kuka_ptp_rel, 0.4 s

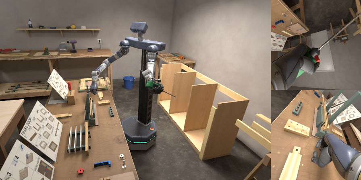R joints 57 53 -94 77 69 -44 -25, 534 -195 71, 1 0 -100, 74 67 1, 6, tips 18 32 106, 18 63 108, 6 44 74, -10 40 66, -21 39 60. L joints 38 55 -5 67 -30 -50 -125, 572 700 456, 25 90 36, -50 -20 84, 0, tips 16 -36 120, 20 -50 122, 5 -43 120, -12 -44 119, -29 -56 108. Torso joints 664. Base. Camera 1454 1281 924, -66 -62 -42, -69 72 3

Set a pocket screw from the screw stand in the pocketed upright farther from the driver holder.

R: PTP_REL {A1 -9.70, A2 1.93, A3 3.08, A4 -7.64, A5 13.08, A6 -4.33, A7 -19.74}
R: GRIP(6.8)
L: PTP_REL {A1 0.01, A2 -0.05, A3 0.00, A4 0.05, A5 0.00, A6 0.01, A7 0.00}
